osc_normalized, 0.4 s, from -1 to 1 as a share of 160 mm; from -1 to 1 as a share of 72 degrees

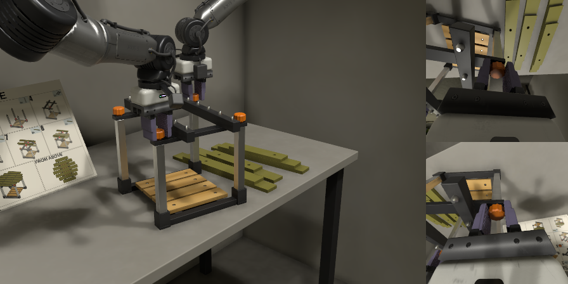R 124 107 973, -1 0 -100, 19 -98 0, 28. L -103 318 973, 0 1 -100, -7 100 1, 27. Base. Camera 1052 -291 1317, -81 47 -35, 50 86 -1

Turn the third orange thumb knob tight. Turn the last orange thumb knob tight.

[0.000, 0.000, 0.000, 0.000, 0.000, -0.051, 0.62, 0.000, 0.000, 0.000, 0.000, 0.000, -0.051, 0.60, 0.000, 0.000, 0.000]
